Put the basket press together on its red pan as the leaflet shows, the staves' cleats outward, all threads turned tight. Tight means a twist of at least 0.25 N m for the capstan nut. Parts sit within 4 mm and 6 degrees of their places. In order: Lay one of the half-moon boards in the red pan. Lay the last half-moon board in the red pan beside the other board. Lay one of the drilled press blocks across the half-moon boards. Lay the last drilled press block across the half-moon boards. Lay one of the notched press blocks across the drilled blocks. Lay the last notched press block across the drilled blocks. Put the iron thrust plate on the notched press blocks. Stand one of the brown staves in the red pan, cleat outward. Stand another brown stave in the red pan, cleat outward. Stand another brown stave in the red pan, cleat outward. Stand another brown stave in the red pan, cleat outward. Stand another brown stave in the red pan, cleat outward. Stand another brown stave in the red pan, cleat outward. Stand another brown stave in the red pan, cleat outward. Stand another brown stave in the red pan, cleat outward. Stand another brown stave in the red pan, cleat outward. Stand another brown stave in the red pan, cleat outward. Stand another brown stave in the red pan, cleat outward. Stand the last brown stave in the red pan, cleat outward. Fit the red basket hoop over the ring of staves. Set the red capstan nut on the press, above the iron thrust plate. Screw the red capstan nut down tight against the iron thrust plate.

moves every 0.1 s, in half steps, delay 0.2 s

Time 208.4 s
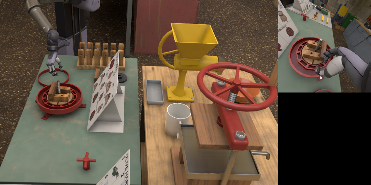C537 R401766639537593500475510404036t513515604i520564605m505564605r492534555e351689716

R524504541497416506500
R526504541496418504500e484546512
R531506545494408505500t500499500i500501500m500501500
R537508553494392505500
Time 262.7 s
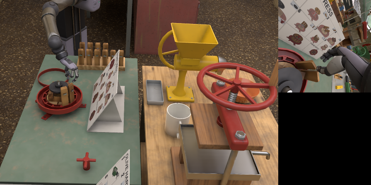C537 R425748604493598480593499463022t512522604i520557605m506557606r492534555e383697690

R553480633513438499500
R551496651517422498500
R545504662521410500500
R541508666524402502500
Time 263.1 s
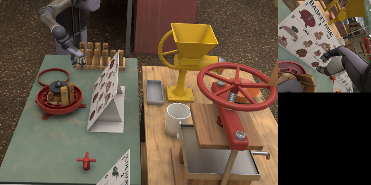C537 R434742623499599485600500491022t512522604i520557605m506557606r492534555e376707694

R536508667525398507500
R535508669526396511500
R532506671525394515500
R530506673523392517500i500501500m499501499
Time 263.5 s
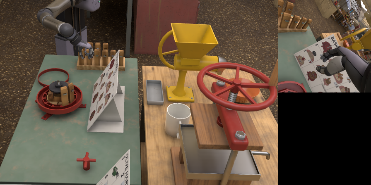C537 R440743650500600497589501545022t512522604i520557605m506557606r492534555e375709695

R530508673519396518500
R530510673516400521500
R532510674513408520500
R533512676510414520500
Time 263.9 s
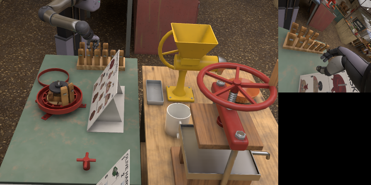C537 R445744677489599504549502587023t512522604i520558605m505558605r492534555e379702692

R533516676509426519500
R535520674506438516500
R536528673505458512500
R539534670503476506500
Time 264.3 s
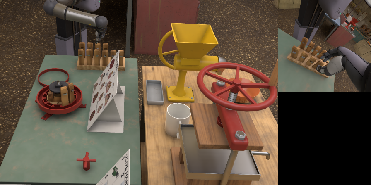C537 R451747704476597500507502600023t512522604i520558605m505558605r492534555e391688688

R538550657503488503500
R533568637
R523586596
R513592556504502499500
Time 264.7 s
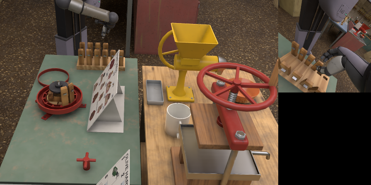C537 R457754729473596497495502600023t512522604i520558605m505558605r492534555e410679687

R505570526
hold
hold
hold
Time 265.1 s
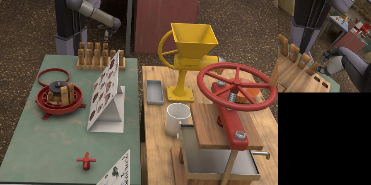C537 R459766736474596499496500600023t512522604i520558605m505558605r492534555e420682687

hold
R500500503
hold
hold
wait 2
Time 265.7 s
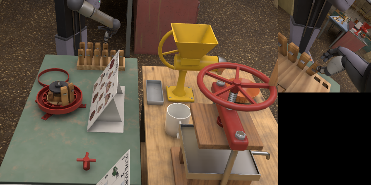C537 R459766736474597499496500600023t512522604i520558605m505558605r492534555e420682687

R500500500
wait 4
R500514503t500502500i500499500
R500530503r500500499
R500542500t501500500r500500501
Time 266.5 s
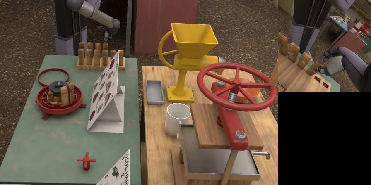C537 R459766736474597499496500600023t512522604i520558605m505558605r492534555e420683687

R500542500t500501500i500499500r500500499
R500530500t500502500i500497500m500498500r500500501
Rt500501500i500499500m501500500r500500499
Rt500501500i500499500
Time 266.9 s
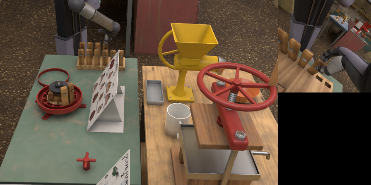C537 R459773736474596499496500600021t513523604i520556605m505558605r492534555e423685687

Rt500503500i500495500m500496500r500500501
Rr500500501
Rt500503500i500494500
Rt500503500i500494500m500496500
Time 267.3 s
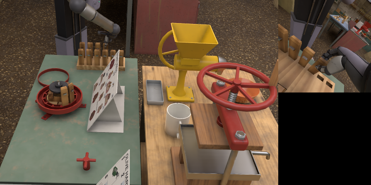C537 R459774736474597499496500600016t513525604i520553606m505555605r492534555e423686687

Rt500503500i500494499m500496500
Rt500499500i500499499m500496500
Rm500496500
Rm500496501
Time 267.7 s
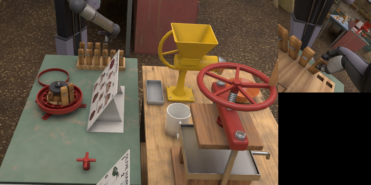C537 R459774736474597499496500600010t513527605i520548606m505550605r492534556e423686687

Rm500498500
Rt500504499m500500499r500500499
Rr500500498
Ri500499500
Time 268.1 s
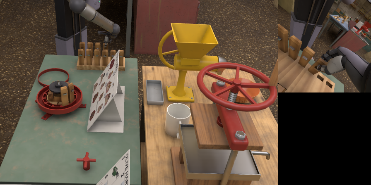C537 R459774736474597499496500600010t513525604i520548605m505548605r492534556e423686687

hold
Rt500502500
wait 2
R500460503
R501418501
R500376497500508500500
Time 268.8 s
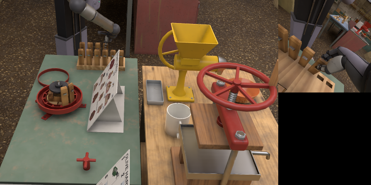C537 R459774736474597499496500600010t513526605i520549605m505549605r492534554e423685687

R496356487500522500500
R492356461500556500500e347498499
R486368437500588500500e306560504
R484396426500608500500e300634515
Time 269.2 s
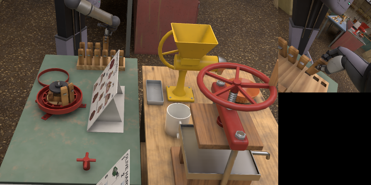C537 R459755734474597500503500600010t513526605i520549605m505549605r492534554e408678687

R482422424503614500500e334684535
R484442423501618501500e374700555
R483452413501626501500
R479456403500634503500
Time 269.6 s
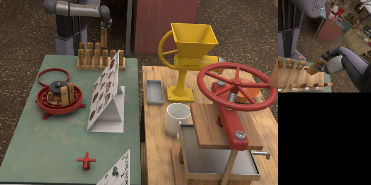C537 R456738723480597514557500582010t513526605i520549605m505549605r492534554e379703692

R474460394501638501500
R468464385501640501500e453574567
R466468380501640501500e462552556
R462474372501640501500e471534545
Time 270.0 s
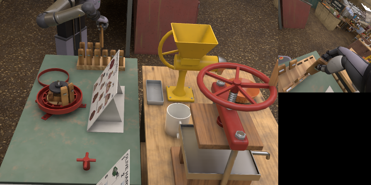C537 R453730708495597525597499522010t513526605i520549605m505549605r492534554e368723704

R458478365500638500500e477516532
R454484358499638501500e484502518
R453488351499638501500e490488501
R453496348499638501500e496476487
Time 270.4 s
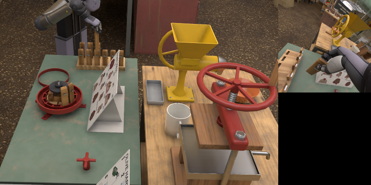C537 R447726687514596523585500447010t513526605i520549605m505549605r492534554e364727710

R454502349499638501500e505462473
R458510354499638501500e513450461
R463516358496640501500e526438449
R467524363496640501500
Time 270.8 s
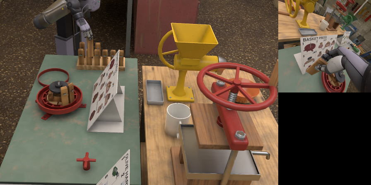C537 R440726662525596508524502403010t513526605i520549605m505549605r492534554e364722706

R470528370497640503500
R473536373497638503500
R474540377497638506500
R475540384497632506500
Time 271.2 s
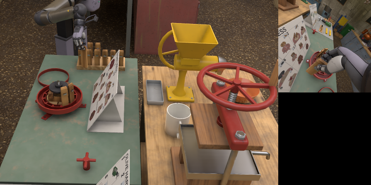C537 R434730639524597489449503414010t513526605i520549605m505549605r492534554e373708696

R476534394494620505500
R480530410493604504500
R489528434493578501500
R496528457494552500500
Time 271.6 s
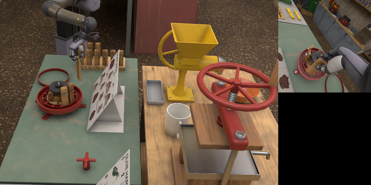C537 R429737620508597478405501468010t513526605i520549605m505549605r492534554e394688687

R500520479
hold
hold
hold
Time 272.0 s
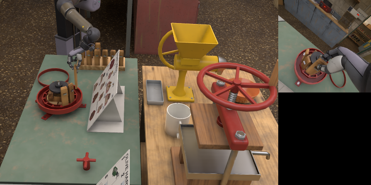C537 R428742613501597475400500496010t513526605i520549605m505549605r492534554e407687686

hold
hold
hold
R491530502501502501500
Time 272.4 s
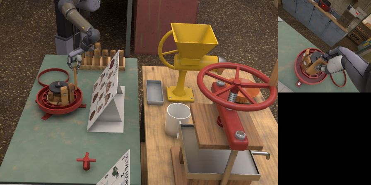C537 R428742612501597474400500497010t513526605i520549605m505549605r492534554e408687685

R483560502504504502500
R483580502
R490578501503504500500
R497552503
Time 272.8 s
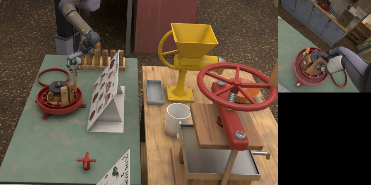C537 R426750612500597476400500499010t513526605i520549605m505549605r492534554e410690685

R498528504
R500510503
R500506503
R500508503
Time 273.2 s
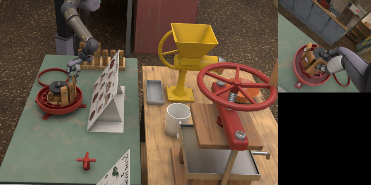C537 R426757612500597476400500500010t513526605i520549605m505549605r492534554e412693685

R500510503
R500510503
R500510503
R500508503
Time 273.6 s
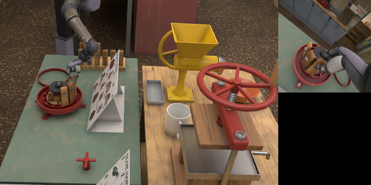C537 R426759612500597476400500500010t513526605i520549605m505549605r492534554e412694685

hold
hold
hold
R500478503
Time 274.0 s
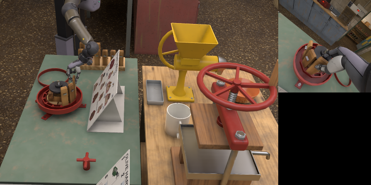C537 R426760612500597476400500500010t513526605i520549605m505549605r492534554e413694685

R500456503
R500438503
R503432503
R508432503
R514434503
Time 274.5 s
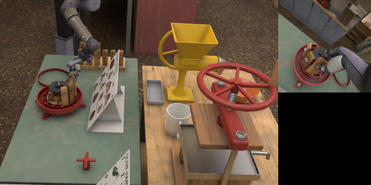C537 R426754612500597476400500500010t513526605i520549605m505549605r492534554e411691685

R514452503
hold
R503488503
hold
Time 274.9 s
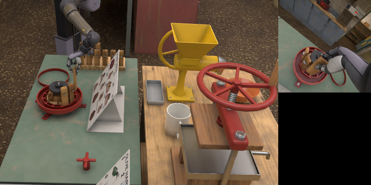C537 R428744612500597476400500500010t513526605i520549605m505549605r492534554e411687685

hold
hold
hold
R490532504500498500500e487520498
R481566506
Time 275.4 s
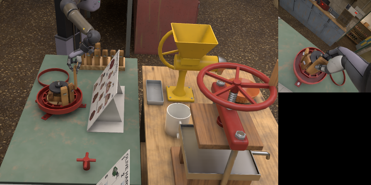C537 R428744612500597476400500500010t513526605i520549605m505549605r492534554e411687685

R480586505
R489582502499498499500
R497556503
hold
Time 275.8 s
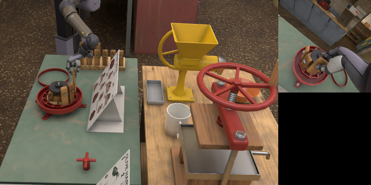C537 R425754613500597476400500499010t513526605i520549605m505549605r492534554e410692685

R500512503
R500506503
R500508503
R500510503
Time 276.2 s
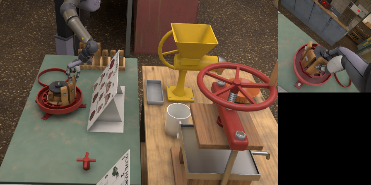C537 R425760613500597476400500499010t513526605i520549605m505549605r492534554e411694685

R500510503
R500510503
hold
hold
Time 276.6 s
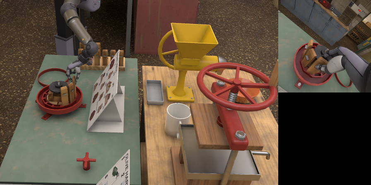C537 R425762613500597476400500499010t513526605i520549605m505549605r492534554e411695685

hold
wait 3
R498496504
hold
hold
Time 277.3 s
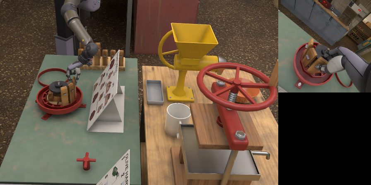C537 R425762613500597476400500499010t513526605i520549605m505549605r492534554e411695685

hold
hold
R500508503
R500518503
R500520503
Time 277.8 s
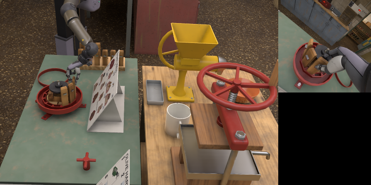C537 R425762613500597476400500499010t513526605i520549605m505549605r492534554e411695685

Rt501502500
Rt500501500
Rt500499500i500501500m500501500
Rt500498500i500503500m500503500
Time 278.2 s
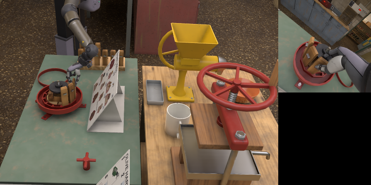C537 R425765613500597476400500499010t513526605i520549605m505549605r492534554e412696685

Rt500496500i500504500m500504500
Rt500495500i500507500m500506500
Rt500497499r500500501
hold
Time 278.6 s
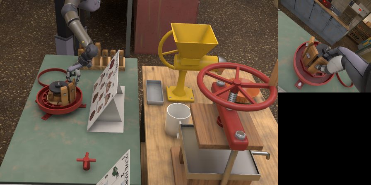C537 R425765613500597476400500499016t513523605i520552605m505552605r492534554e412696685

hold
Rt500501500m500501500r500500501
hold
hold
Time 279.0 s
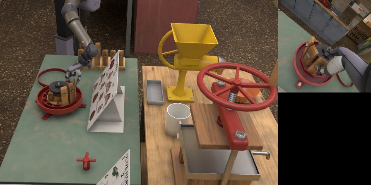C537 R425765613500597476400500499022t513522604i520556605m505556605r492534555e412696685

R500458503
R500416503
R504374507500492500500
R506362516501480501500e437452506
R522380536504450502500e405472511
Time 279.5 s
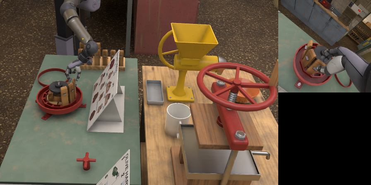C537 R425755613501597476400500498021t513522604i520557605m505557605r492534555e409691685

R538410557504418502500
R555450575506388500500
R565480586506372503500
R574502595506364503500
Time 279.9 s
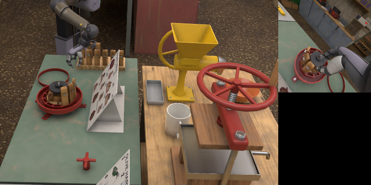C537 R431739620509598480408500461021t513522604i520557605m505557605r492534555e391690687

R576510601504362504500t500499500
R577514608503360506500
R577512614500360506500
R578512621500360506500
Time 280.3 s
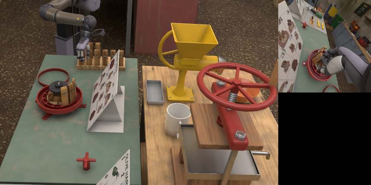C537 R441739634516598492453501412022t513522604i520557605m505557605r492534555e379702692

R579510628500362506500
R580510635497362506500
R583510641497362506500i500501500m500501500
R581510642496360504500
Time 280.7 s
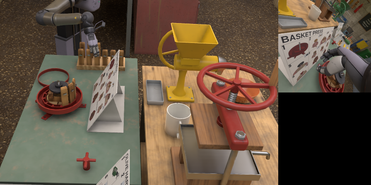C537 R456742656512599505538500408022t513521604i520557605m505557605r492534555e370714698

R580512641497360503500
R575516635497360503500
R569520626497362503500
R560524616496362501500
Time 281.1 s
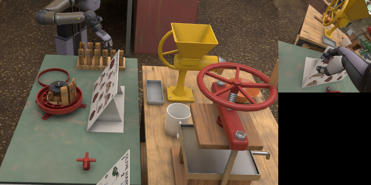C537 R469744679503600508593500462023t513521604i520557605m505558605r492534555e372710696

R553528606496362498500
R545532594497362497500
R542536584496364496500
R538540577497364494500
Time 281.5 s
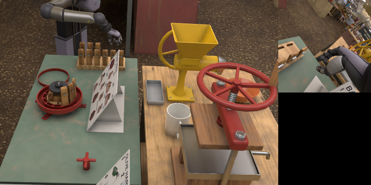C537 R477747695497600505595501530023t513521604i520557605m505558605r492534555e381699690

R534544572499364493500
R531550569500366494500
R528556564502374493500e641508506
R520562549502406493500
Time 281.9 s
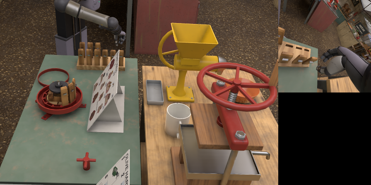C537 R483755708497600500539501592023t513521604i520557605m505558605r492534555e409684686

R513564532502442496500
R504546516
hold
R500508503
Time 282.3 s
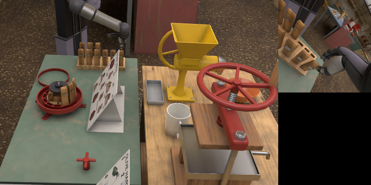C537 R486765714500600500497500600023t513521604i520557605m505558605r492534555e424688687

hold
R500500503
hold
hold
R500512503t500502500i500499500
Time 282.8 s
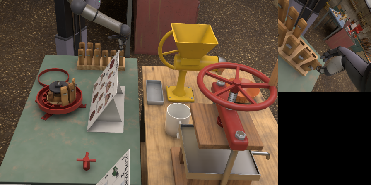C537 R486766714500600500496500600023t513521604i520557605m505558605r492534555e425688687

R500528503r500500499
R500540503t500501500r500501500
R499542501t500501500m500499500r500500499
R499530501t500501500i500497500m500497500r500500501
Ri500499500m500499500r500499500
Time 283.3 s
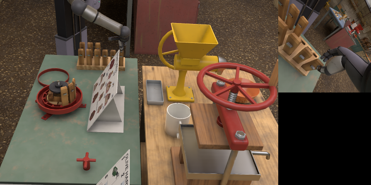C537 R486771715500600500496500600021t513523604i520557605m505558605r492534555e427690687

R500504503t500501500r500500499
Rt500504500i500495500m500496500r500500501
Ri500495500r500500501
Ri500495500m500496500r500500501
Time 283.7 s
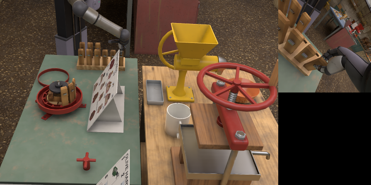C537 R486774714500600500497500600019t513524604i520555605m505556605r492534555e427691687

Rt500503500i500495500m500495500
Rt500503500i500495500
Rt500499500i499500500m500495500
Rt500501500i499498500m500499500
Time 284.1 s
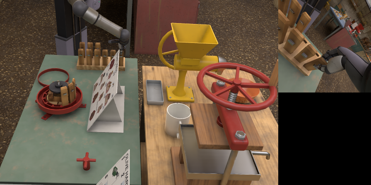C537 R486774714500600500497500600010t513527604i521550606m505550605r492534556e427691687

Rt500503499i499498499r500500499
Rt500504499i500497499r500500498
hold
hold
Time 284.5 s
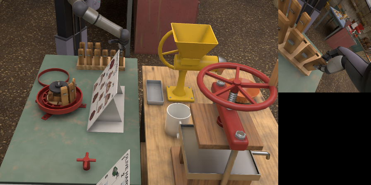C537 R486774715500600500496500600009t513526605i520548606m505549605r492534555e427691687

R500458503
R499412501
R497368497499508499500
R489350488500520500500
